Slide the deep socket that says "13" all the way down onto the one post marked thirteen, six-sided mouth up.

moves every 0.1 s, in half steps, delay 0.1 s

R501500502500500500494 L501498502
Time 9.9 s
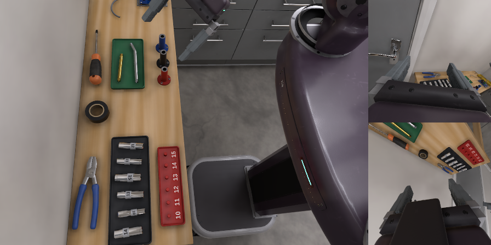C566 R498595336441573466572528436094e552487347 L505596218407508537534479591094e563523203

R499502496500496500500
R497504485500490500493
R494512467502476499500
R490520448503462500494 L500500500
R486528432503448500500
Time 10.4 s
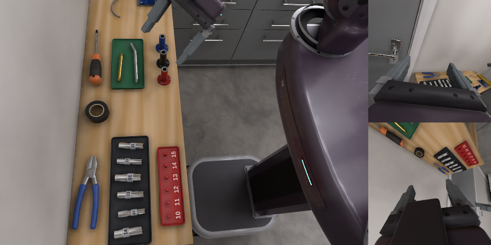C566 R497597329448574458581528449075e546489347 L505596218407508537534479592094e563523203

R485534420504438499493
R484536416506434498500
R486538414508434497493
R490540417509434499500
R489540419510434500494
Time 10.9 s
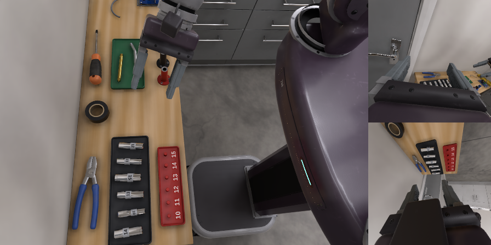C566 R492608307480578441596528504061e528498340 L504596218407508536534479592094e563523203

R489542419511434502500
R489546422513434501494
R487548426514434502500
R485550427515436504493
R484552430517436507500
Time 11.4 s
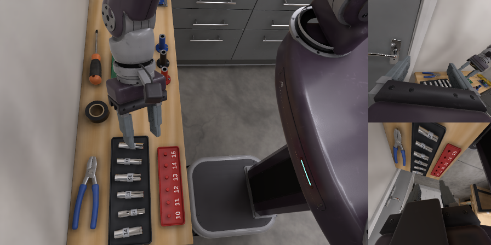C566 R488620287513586450576524561042e513511323 L504596218407508536534479592094e563523203

R482556434520436510494
R481560440521438512500
R481562445522440514493
R477564455523442518500
R476566463523444523500
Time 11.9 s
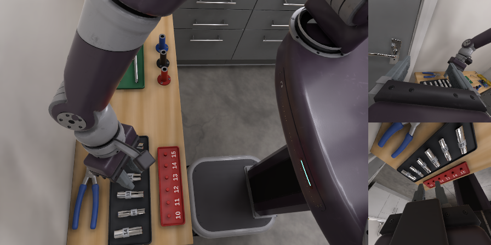C566 R483636271524595479529513595029e508529303 L504596218407508536534479592094e563523203

R478562476521450522500
R482552488517458520500
R487538495513470518500
R492526499509482513500
R497514502506492508500
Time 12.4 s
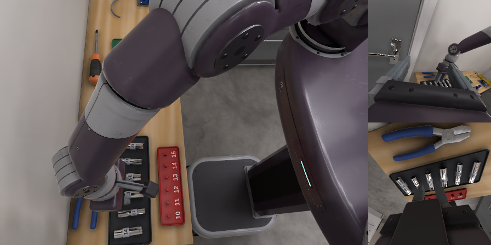C566 R478649266512599500495501600029e510541293 L504596218407508537534479592094e563523203

R500504503501496504500
hold
hold
hold
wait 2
R503496505
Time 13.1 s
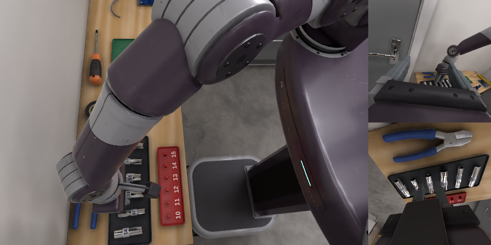C566 R478649267510599501493500600029e510541293 L504596218407508537534479591094e563523203

hold
hold
hold
R498504501500502500500
R497512500500504500500
R497520500
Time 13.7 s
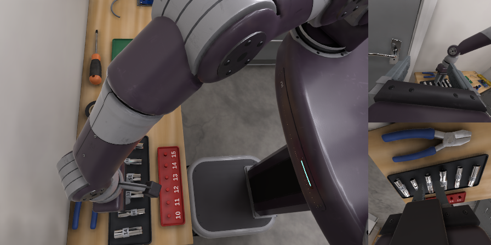C566 R478650267510599501494500600029e510542293 L504596218407508537534479591094e563523203

R500526500
R501526502
R502522503
R502516503
R501510502
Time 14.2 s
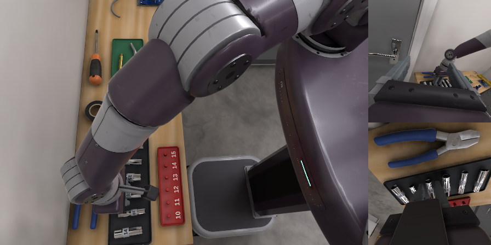C566 R477656267511599501495500600029e509548292 L504596218407508537534479592094e563523203

hold
hold
R503498500500500500471
hold
hold
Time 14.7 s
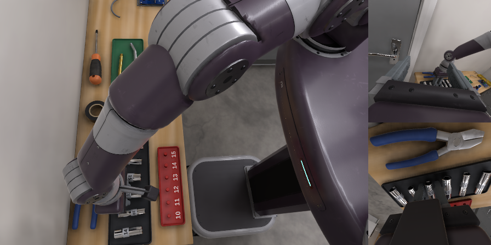C566 R477657266511599501495500600017e509549292 L504596218407508537534479591094e563523203

hold
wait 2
R502486503
R502472503500498503500
R503460505498490511500
R507456507496482518500
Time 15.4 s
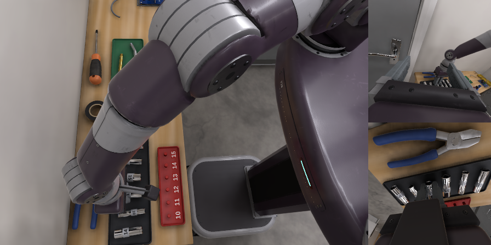C566 R477654267509600500494500600017e510543292 L504596218407508537534479591094e563523203

R509458509492476523500
R510466507493472525500
R510474507491472526500
R510476507490472524500
R511476509490472524500
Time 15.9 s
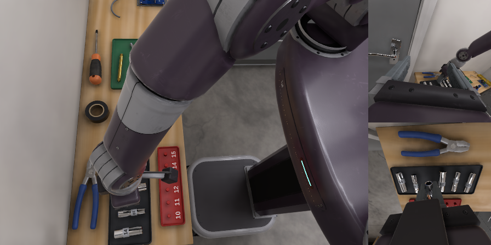C566 R479646268489599494473503596017e515530293 L505596218407508537534479591094e563523203

R513476508490472524500
R515480507487474524500
R517482507488476521500
R521484509488478521500
R525484511486476522500
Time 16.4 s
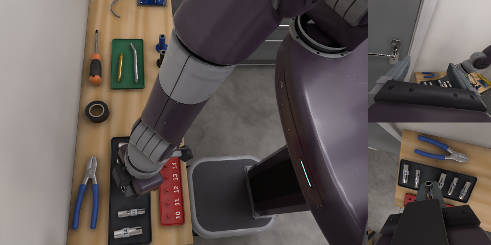C566 R482640269470593477447504585017e526525302 L504596218407508537534479591094e563523203

R525486511482476523500
R527486510480476524500 L501498502
R527486510479476525500
R527486510477478523500
R528488512476482525500
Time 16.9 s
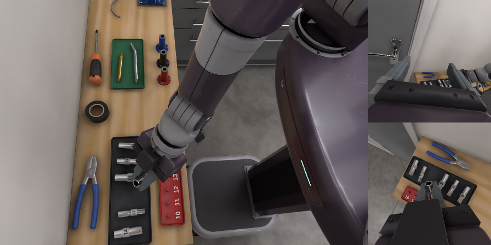C566 R488636271459581457431503572017e529525308 L504596218407508537534479591094e563523203

R528490512474484526500
R527494510471484525500
R527496510471486525500
R524496510471490525500
R524498510469494525500e482568523 Le499500498
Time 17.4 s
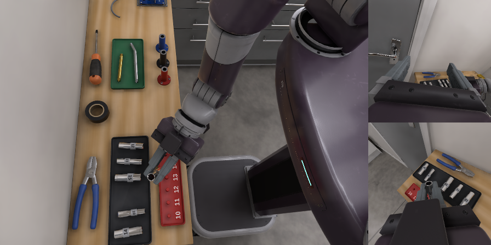C566 R496634274451555432420501559017e528536316 L505596218407508537534479591094e563523203

R521500509467496523500
R519502509466496524500
R517504507467498523500
R520512510469500522500
R517518510477500516500
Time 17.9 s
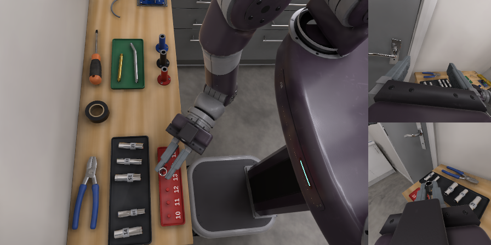C566 R501635276445522419417500556017e526557322 L505596218407508537534479592094e563523203

R513522508
R505516504e478530496 Le499500498
hold
R501502502500500500500
hold
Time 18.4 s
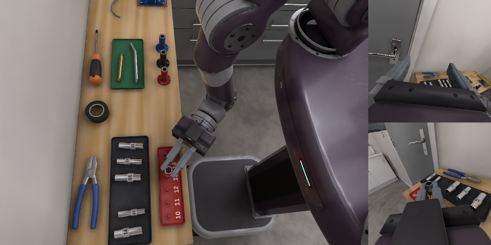C566 R502639277444513418417500556017e523565322 L504596218407508537534479592094e563523203

R504498502
R501502502498500501500
R501508502
R500512503497500502500
R500514503
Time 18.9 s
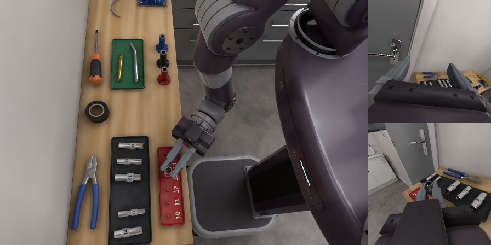C566 R502640277444512418417500556017e523567322 L505596218407508537534479592094e563523203

R501514502
R501512502
R501510502
R501510502
R501510502
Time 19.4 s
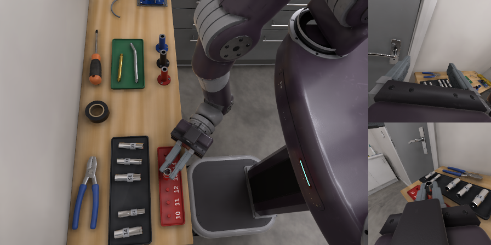C566 R502644277444511418417500556017e523571322 L505596218407508537534479592094e563523203

R504510502
R504508502
R501506502
hold
R501502502
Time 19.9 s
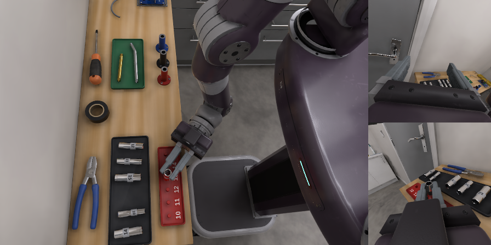C566 R502646277444510418417500556017e524573322 L505596218407508537534479592094e563523203

hold
hold
R501502502500500497525
hold
R501500502500500500500
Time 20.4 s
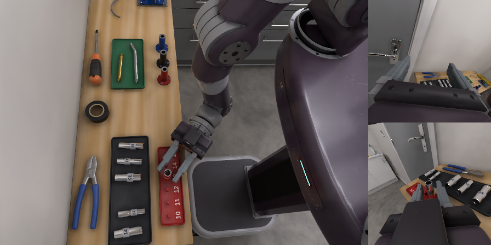C566 R502646277444511418417501556042e524573323 L505596218407508537534479591094e563523203

R501498502
R502496503
R506494508
R512490516
R520480528
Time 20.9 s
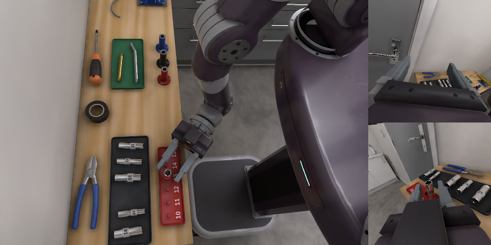C566 R503645279444511418417500556042e523573324 L505596218407508537534479591094e563523203

R528468536
R529454541
R528442539498500501500e488458555
R526436536
R520438528
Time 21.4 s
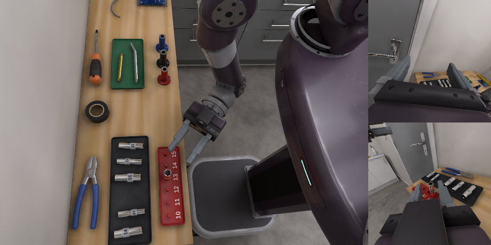C566 R510635288444511418418500557042e522565334 L505595218407508537534479591094e563523203

R516454518e491466539 Le505502511
R510468510e487482524 Le506500513
R505482507
hold
R500498500
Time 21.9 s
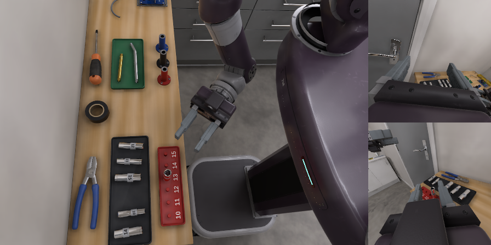C566 R512626292444511418417500556042e521557343 L505596218407508537534479591094e563523204

hold
hold
hold
hold
hold
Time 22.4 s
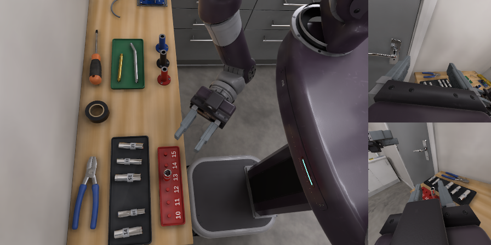C566 R512626292444511418417500556042e521557343 L505596218407508537534479592094e563523204

hold
hold
hold
hold
hold
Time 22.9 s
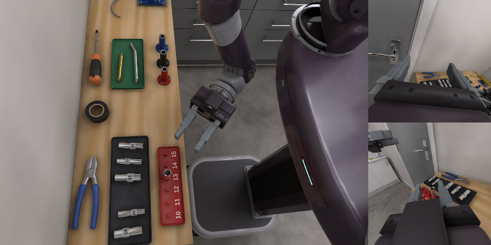C566 R512626291444511418417500556042e521557343 L505596218407508537534479592094e563523204

done
